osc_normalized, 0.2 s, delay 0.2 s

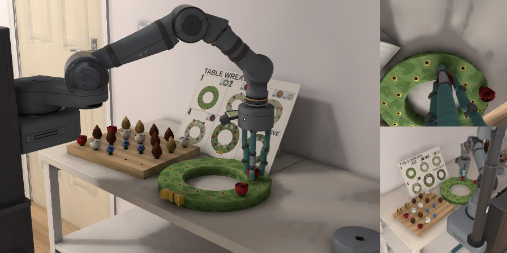R 518 -382 57, 0 0 -100, 0 -100 0, 35. Camera -645 -1271 649, 68 67 -30, 70 -71 1

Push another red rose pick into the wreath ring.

[0.000, 0.000, 0.000, 0.000, 0.000, 0.000, 0.55]
